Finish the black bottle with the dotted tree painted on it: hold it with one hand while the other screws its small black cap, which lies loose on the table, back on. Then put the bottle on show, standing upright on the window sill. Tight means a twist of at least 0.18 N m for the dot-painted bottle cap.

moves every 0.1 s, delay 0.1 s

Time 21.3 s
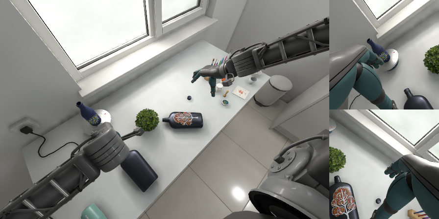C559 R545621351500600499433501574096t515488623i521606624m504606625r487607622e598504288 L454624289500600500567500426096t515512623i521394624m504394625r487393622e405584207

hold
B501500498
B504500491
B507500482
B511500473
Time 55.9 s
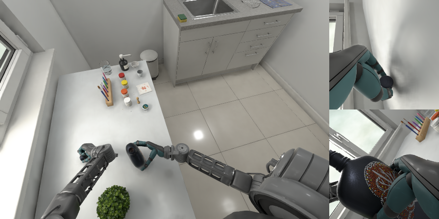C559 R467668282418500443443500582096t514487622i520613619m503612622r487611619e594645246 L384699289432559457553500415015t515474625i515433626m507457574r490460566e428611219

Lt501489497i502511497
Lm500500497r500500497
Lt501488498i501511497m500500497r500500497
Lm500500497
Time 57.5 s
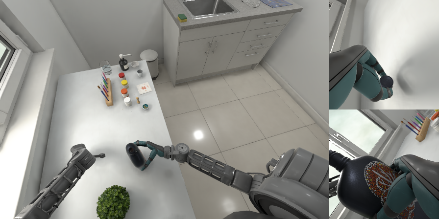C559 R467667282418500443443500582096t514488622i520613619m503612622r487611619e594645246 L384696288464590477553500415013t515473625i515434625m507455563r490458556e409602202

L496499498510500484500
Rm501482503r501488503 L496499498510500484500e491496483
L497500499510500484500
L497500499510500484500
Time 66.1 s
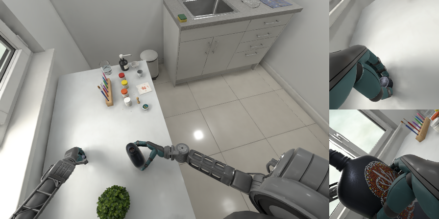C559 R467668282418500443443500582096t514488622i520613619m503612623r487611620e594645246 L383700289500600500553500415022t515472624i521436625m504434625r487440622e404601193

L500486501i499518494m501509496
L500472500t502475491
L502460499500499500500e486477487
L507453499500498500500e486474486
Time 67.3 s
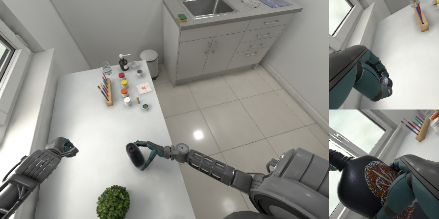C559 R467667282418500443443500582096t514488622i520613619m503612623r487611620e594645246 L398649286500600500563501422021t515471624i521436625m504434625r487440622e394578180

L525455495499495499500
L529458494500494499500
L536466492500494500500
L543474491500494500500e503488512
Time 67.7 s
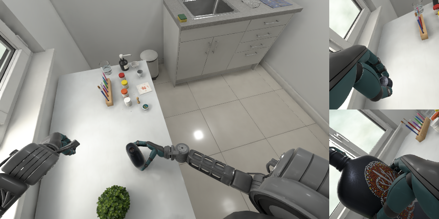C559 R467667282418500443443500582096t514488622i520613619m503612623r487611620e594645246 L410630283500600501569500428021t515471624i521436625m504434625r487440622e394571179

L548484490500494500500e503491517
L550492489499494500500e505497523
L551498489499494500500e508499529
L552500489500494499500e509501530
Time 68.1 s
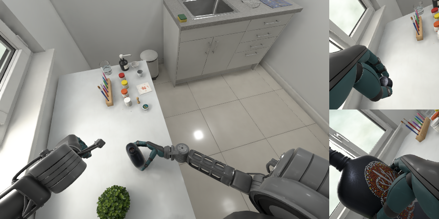C559 R467668282418500443443500582096t514488622i520613619m503612623r487611620e594645246 L431624278500600500575501434021t515471624i521436625m504434625r487440622e395568186

L551500489500494499500e512503534
L548500489499495500500e513504535
L542500491499496500500e515502533
L533501493500496500500e514496527
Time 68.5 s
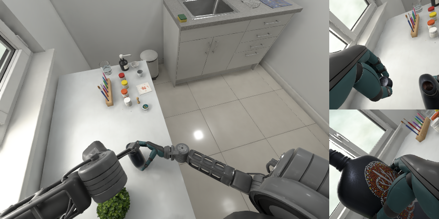C559 R467668282418500443443500582096t514488622i520613619m503612623r487611620e594645246 L453624273500600500581500441021t515471624i521436625m504434625r487440622e400568201

L518500497e508493515
L505500499
R499499500
Rt499536502i501478506
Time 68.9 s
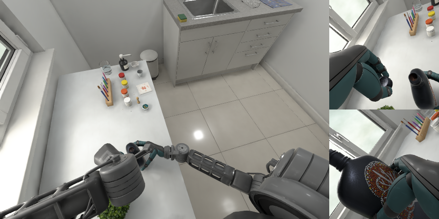C559 R467667282418500443443500582096t514488622i520613619m503612623r487611620e594645246 L460624272500600500582501443021t515471624i521436625m504434625r487440622e404567208

L500501501500500499500
R498502500502500499500 L499502501503500498500
R497506499504500497500 L499503501506500496500
R498507499 L499505501509500494500
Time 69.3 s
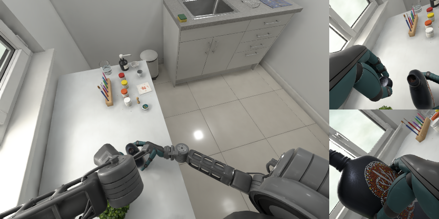C559 R466668281418502443443499582096t514488622i520613619m503612623r487611620e594645246 L460624272502600503582500443021t515471624i521436625m504434625r487440622e403567207

R499507500 L499506501511500492500
R499506500 L499506501511500492500
R499505500 L499506501511500492500
L499506502510500493500
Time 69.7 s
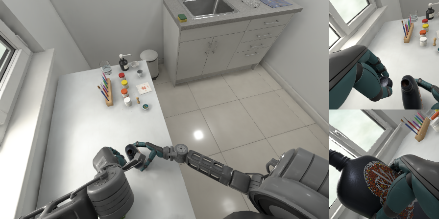C559 R466671281418504443443498582096t516487622i521613619m504612623r487611620e593645246 L460627273513597519582500443021t515471624i521436625m504434625r487440622e400572199

L499505501508500495500e495507485
L500503500505500497500e497500492
L500501499
hold
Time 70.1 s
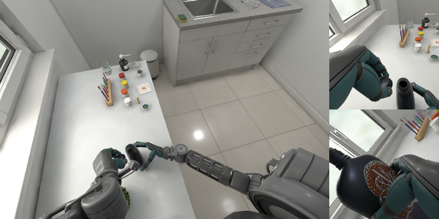C559 R466672282418504443443498582096t517488622i521613619m504612623r487611620e592645246 L460628274520594529582500443021t515471624i521436625m504434625r487440622e397575193

Rt494536502m501482502
R501502498
hold
Rt493537502i501477506
L500500499
hold
Rt492537502
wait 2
L503505504503500498500t503473490m500510496
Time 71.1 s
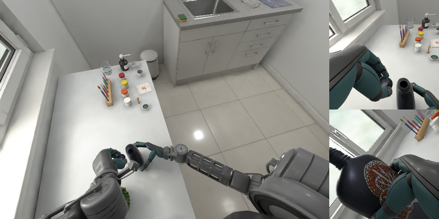C559 R466671281418504443443498582096t517487622i521613619m504612623r487611620e593646246 L460628274519594528582500443021t515471624i521436625m504434625r487440622e397575193

Rt491537501r501487503 L506511509506500496500
L509514512
L509513512
L507509510
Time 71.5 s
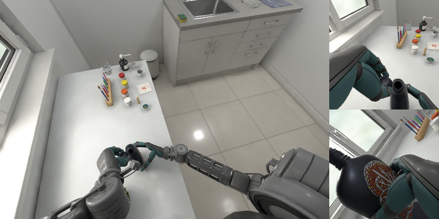C559 R466671281418504443443498582096t516488622i522613619m505612623r488611620e593646246 L462632277523592533582500443021t515471624i521436625m504434625r487440622e398578194

L505506506
L504504504
L504502504
L503501504
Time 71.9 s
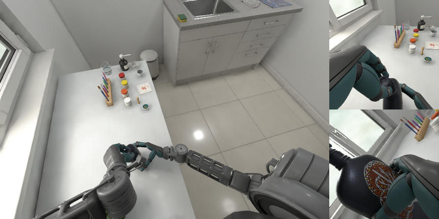C559 R466671281418504443443498582096t516488622i522613619m505612623r488611620e593646246 L465635281523592533582500443021t515471624i521436625m504434625r487440622e401581199

L503501503
L502501502498500501500
L502501502495500503500
L503501504491500506500
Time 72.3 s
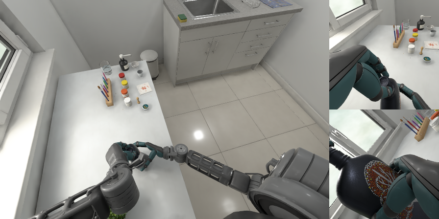C559 R466671282418504443443499582096t516488622i522613619m505612623r488611620e593646246 L466635282522592532582500443021t515471624i521436625m504434625r487440622e401581201

L503502504488500508500e512490525
L503502504487500509500e513488526
L502502503487500509500
L502502502487500509500
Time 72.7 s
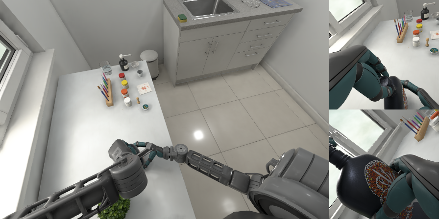C559 R466671282418504443443499582096t516488622i521613619m505612623r488611620e593646246 L466636283512598517582500443021t515471624i521436625m504434625r487440622e406578210

L502502501488500509500
L501501501492500506500
hold
L500500499
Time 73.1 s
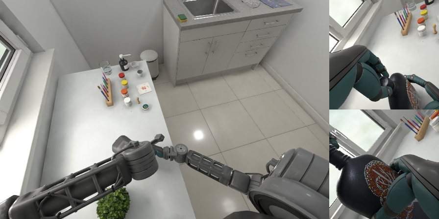C558 R466671281418504443443499582096t516488622i521613619m505612623r488611620e593646246 L466637283500600500582500443021t515471624i521436625m504434625r487440622e412575218

hold
hold
L500503499
L499505499500502500500
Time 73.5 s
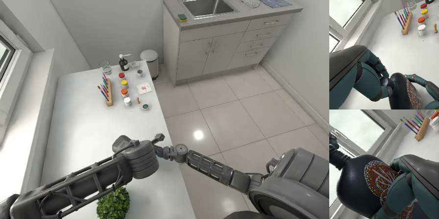C559 R466671282418504443443499582096t516488622i522613619m505612623r488611620e593646246 L466637283500600500582500443021t515471624i521436625m504434625r487440622e412575219

L500503499500513500500
L500501498500525500500e485488482
L500502497500539500500
L500502497499549500500
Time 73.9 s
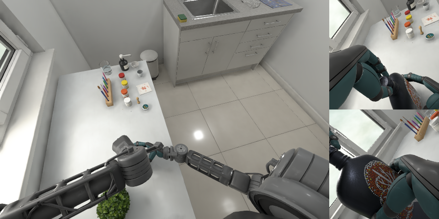C559 R466671282418504443443499582096t516488622i521613619m505612623r488611620e593646246 L466638283500600500565500424021t516471624i521436625m504434625r487440622e409573215

Rt491537501i501477506m501481502 L500502496499554500500e476486459
Re499500497 L500502496499553500500e482483464
L500502497500547499500e490480475
L500502497499540499500e497477488
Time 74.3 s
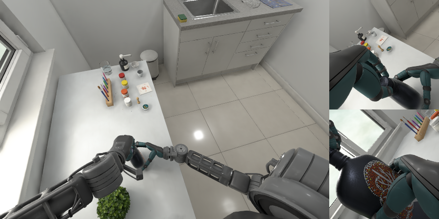C559 R466671281418504443443499582096t516488622i522613619m505612623r488611620e593645246 L466638282499600500493500400021t516471624i521436625m504434624r487440622e400567199

L500502497499535499500
L499502498500532499500
L498502499500530500500
L499502499499529500500e501503504
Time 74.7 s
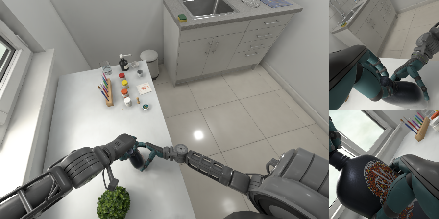C559 R466671281418504443443499582096t515488622i522613619m505612623r488611620e592646246 L466638281500600501444500417021t516471624i521436625m504435624r487440622e399559195

L499502499499529500500
L499502499499532500500t500473489e501523507
R502503498501500500500 L499502498499536500500
L499502499499540500500
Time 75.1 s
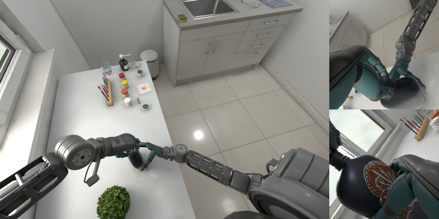C559 R465671282418504443443499582096t515488622i522613619m505612623r488611620e592645246 L465638281500600500413500450021t516471624i521436625m504434624r487440622e399564197

L499502499499546500500e514520529
L498502500500552500500
L498502500500555500500e526511542
L499502500499555501500
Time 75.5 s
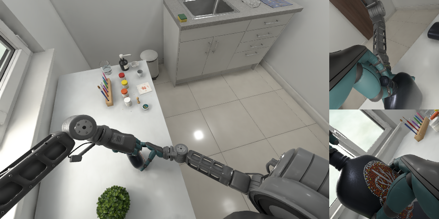C559 R465671282418504443443499582096t515488622i522613619m505612623r488611620e593646246 L465638282501600501402500519021t515471624i521436625m504434624r487440622e404573208

L499502501499554501500e533500541
L499502502499554501500
L500502501500555501500e533494533
L500501501500552501500
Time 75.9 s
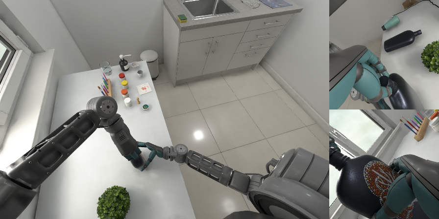C558 R466672282418504443443499582096t515488622i522613619m505612623r488611620e592646246 L464639282501600500447500585021t514471624i521436625m504434625r487440622e417575224

L500501501499542502500
L500501500499530502500t501483495i499512497m501507498e515494512
L500501500500516501500t501496499i500503499m500502499
Lt500502500i500499500m500499500r500498500
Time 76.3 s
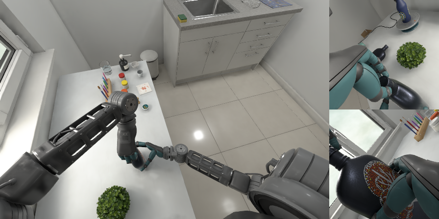C558 R466671282418504443443499582096t515488622i522613619m505612623r488611620e593645246 L464638283500600500499500600021t514471624i521436626m504433625r487440622e427571232

Lt500503500i500497500m500497500r500496500
Lt500507500i500493500m500494500r500491500
Lt501509501i500490500m500491500r500489500
Lt501507501i500493500m500492500r500489500
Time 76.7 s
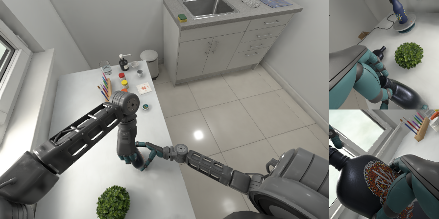C559 R466671281418504443443499582096t515488622i522613619m505612623r488611620e593645246 L464638283500600500501500600032t514476624i521430626m504428625r487434622e427571233

Lt501503500i500497500m500499500
Rt493537502m499481503 Lr500497500
Li500501500
L501500499500497500500
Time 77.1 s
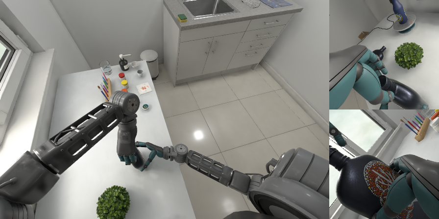C559 R466671281418504443443498582096t515488622i522613619m505612623r488611620e593646246 L464638283500600500501500600041t515481624i521425626m504425625r487425622e427571233

L501501499500486500500
L500501498500472500500
L500500498500459500500e480505483
L501500497500451500500
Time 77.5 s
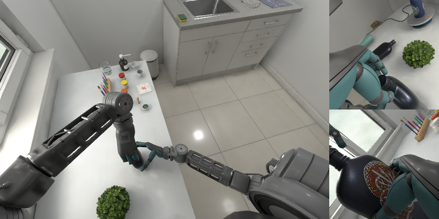C559 R466671282418504443443498582096t515487622i522612620m505611623r488611620e592646245 L464639282500600500471500596040t515480624i521426626m504425625r487425622e425573231

L501500498500447499500e470505471
Re500499500 L501500498500447499500
L501500498500447499500e469500463
L502501499501447500500
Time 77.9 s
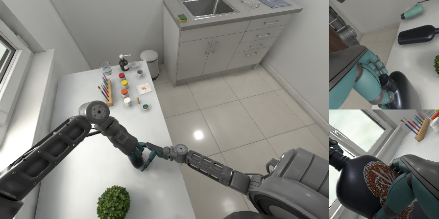C559 R466671282418504443443498582096t515487622i522612620m505611623r488611620e592645246 L465639282499600500412500547040t515480624i521426626m504425625r487425622e413575219

L502500499501446500500e474492460
L502500499501448499500e479486464
L501500500501455499500e485478470
Rt494537502m500482502 L501500500501460499500e493469483
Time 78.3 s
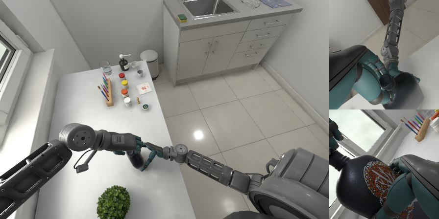C559 R466671281418504443443498582096t515487622i522612620m505611623r488611620e593645246 L465639282499600500404499471040t515480624i521426626m504425625r487425622e401571203

L501500500500464500500
L501500499500470500500
L501500499500474499500
L501500499500475499500
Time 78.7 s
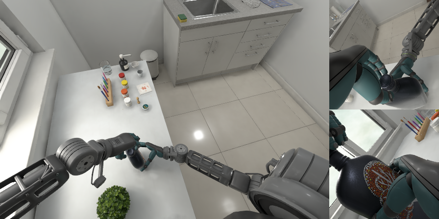C559 R466671281418504443443498582096t515487622i522613620m505612623r488611620e593646246 L465639282499600500430499429040t515480624i521426626m504425625r487425622e400557198

L501501499500475500500e501492499
L501500500500472500500e494520495
L500500500500468500500
L500500501501466500500
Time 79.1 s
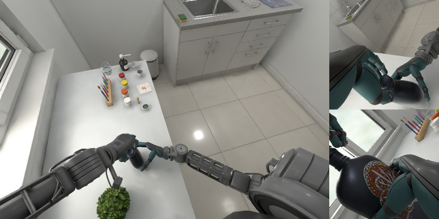C559 R466671281418504443443498582096t515487622i522613620m505612623r488611620e593646246 L465639282500600499463499407040t515480624i521426626m504425625r487425622e400555197

L500500501501460500500
L500500501500452500500e508516523
Rt495537502i499477506m499482502 L500500501500448500500
L500500500501447500500e522513539
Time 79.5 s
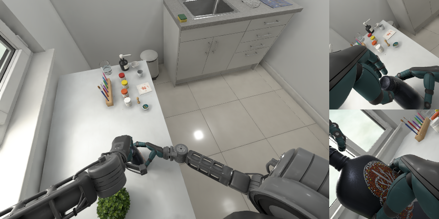C559 R466671281418504443443498582096t515487622i522612620m505612623r488611620e593646246 L465639282500600500536499407040t515480624i521426626m504425625r487425622e403565206

L500500499501454500500
L500500499500465500500
L501501499499480501500
L501501499499493501500
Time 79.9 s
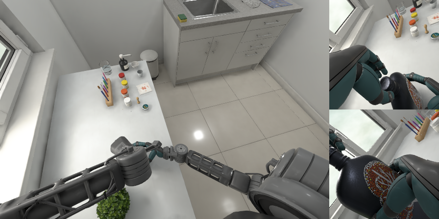C559 R466671281418504443443498582096t515487622i522613620m505611623r488611620e593646246 L465638282501600501577500436040t515480624i521426626m504425625r487425622e409569216

hold
hold
L501500499500499500500t500497500i500504500m500503500r500504500
L502499499500498500500t500496500i500506500m500505500r500505500
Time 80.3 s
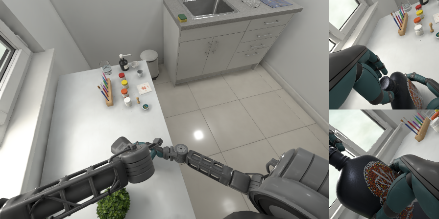C559 R466671281418504443443498582096t515487622i522613620m504611623r488611620e593646246 L465639282500600500579500439040t515480624i521426626m504425625r487425622e411570217

L502500500500498500500i500506500r500505500
L501500500500498500500t500497500i500506500m500505500r500505500
Lt500497500i500506500m500505500r500505500
L500500499500498500500t500497500i500506500m500505500r500505500
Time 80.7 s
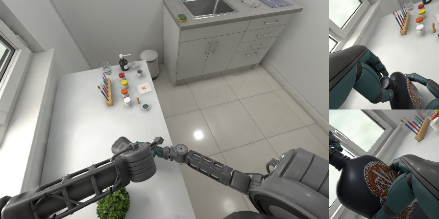C559 R466671281418504443443498582096t515487622i522613620m504611623r488611620e593646246 L465638282500600500581501441029t515477624i521434626m504432625r487432622e411570218

Lt500501500i500502499m500505500r500506500
L500501499499500500500i500501499m500505500r500505500
L501501499499511500500m500505500r500506500e494494493
L501501499500524500500t500499500m501500500
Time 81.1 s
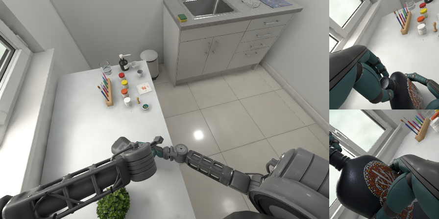C559 R466671281418504443443498582096t515487622i522613620m504611623r488611620e593646246 L465638282500600500580500440026t515477624i521435625m504437625r487439622e412570218

L500501498500538500500t501488498i500507499m501502499r500502500e479487471
L501500498500548499500t502479495i499512497m500504498
L501500498500552500500t501482495m500504498e478485461
L501500498500552500500t501482495i499514496m500505498
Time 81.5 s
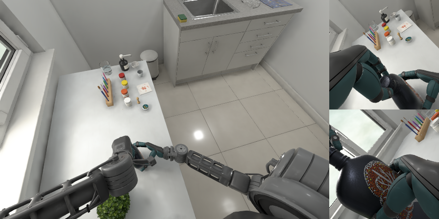C559 R466671281418504443443498582096t515487622i522613620m505611623r488611620e593646246 L466639282500600500532500405022t516474624i521435626m504438625r487442622e404566208

L501500498499546500500t501479493i499516494m501506497e491482477
L501500498499539499500t501477492i499518493m501507497e498476488
L501500498499535499500t502474491i499519493
L500500498500531499500e504477499
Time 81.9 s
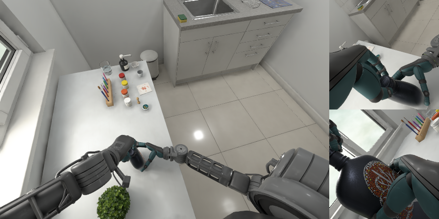C559 R466671281418504443443497582096t515487622i522612620m505611623r488611620e592646245 L466639281499600499468499405021t516473624i521435625m504438625r487442622e400557197

L500500499500527500500
L500500500500524500500t501475491e499509501
L501500499500524500500e492532495
L500500498500529500500e492547495
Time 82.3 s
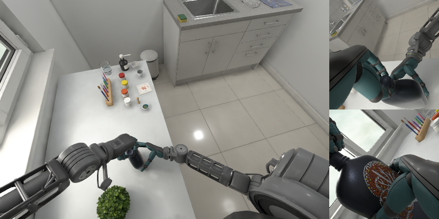C559 R466671281418504443443497582096t515487622i522612620m505611623r488611620e592646245 L465639282500600500434500425021t516473624i520435625m504438625r487442622e401553198

L500500498500534500500e497553500
L500500499500538500500e504554507
L499500499499544500500
L499500499500550500500
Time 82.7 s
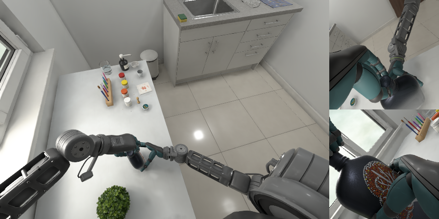C559 R466671281418504443443497582096t515487622i522612620m505611623r488611620e593646246 L465639281500600500405500469021t515473624i520435625m504438625r487442622e399575197

L499500500500553501500
L499500500500552501500
L499499500500545500500e524496536
L499499499500535500500
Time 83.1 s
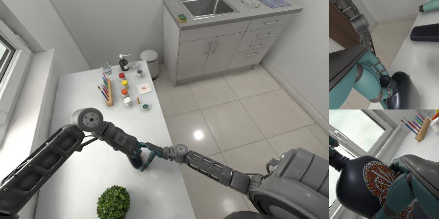C559 R466671281418504443443498582096t516487622i522612620m505611623r488611620e592646245 L465639281501600500410500543021t515473624i520435625m504438625r487442622e408582213

L499499499500521501500
hold
hold
hold
